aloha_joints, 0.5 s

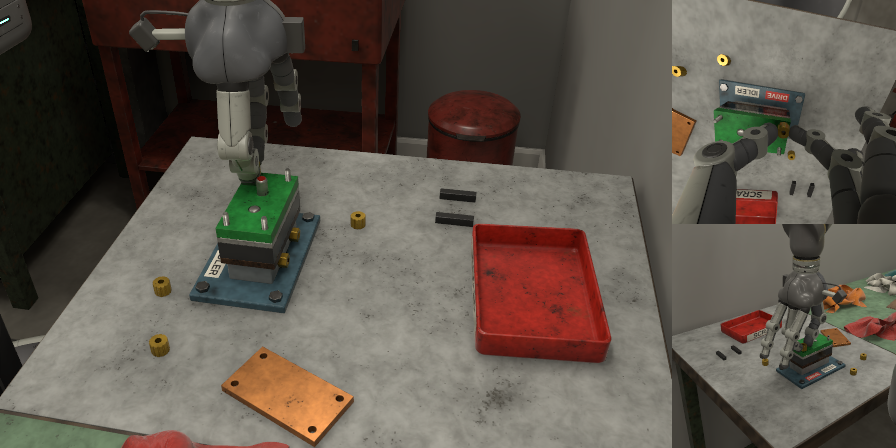R joints 17 25 29 126 -32 38 -84, 478 64 107, 0 0 -100, -21 98 0, 12, tips 0 -20 175, 30 96 176, 0 16 178, -30 98 175. Torso joints 771. Base. Camera 780 -533 512, -26 75 -60, 95 31 -3
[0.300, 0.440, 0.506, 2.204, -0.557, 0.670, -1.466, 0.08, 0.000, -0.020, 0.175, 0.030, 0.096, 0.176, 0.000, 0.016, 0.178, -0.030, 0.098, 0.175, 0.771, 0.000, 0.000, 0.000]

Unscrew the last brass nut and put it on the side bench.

[0.116, 0.409, 0.300, 2.204, -0.393, 0.640, -0.704, 0.13, 0.000, -0.023, 0.175, 0.030, 0.098, 0.175, 0.000, 0.020, 0.178, -0.030, 0.098, 0.175, 0.771, 0.000, 0.000, 0.000]
